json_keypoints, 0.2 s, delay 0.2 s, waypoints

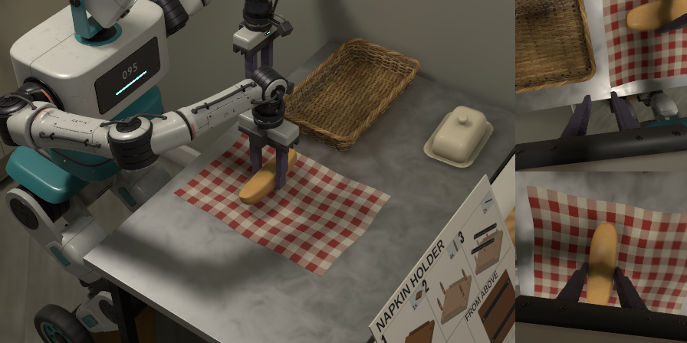R 472 65 43, 0 0 -100, 100 -4 0, 54. L 320 247 121, 0 0 -100, -4 -100 0, 42. Base. Camera 1244 -1046 1355, -42 59 -69, 82 57 -1
{"right": {"points": [471.7, 64.8, 163.3, 435.0, 66.4, 43.3, 508.6, 63.2, 43.3]}, "left": {"points": [319.7, 247.1, 241.4, 318.2, 215.7, 121.6, 320.9, 277.6, 121.3]}, "base": [0.0, 0.0, 0.000]}

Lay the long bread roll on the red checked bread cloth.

{"right": {"points": [471.8, 65.5, 154.3, 436.5, 66.4, 34.3, 507.1, 63.1, 34.3]}, "left": {"points": [319.6, 247.1, 241.5, 318.1, 215.7, 121.6, 320.8, 277.7, 121.4]}, "base": [-0.4, 0.0, 0.000]}
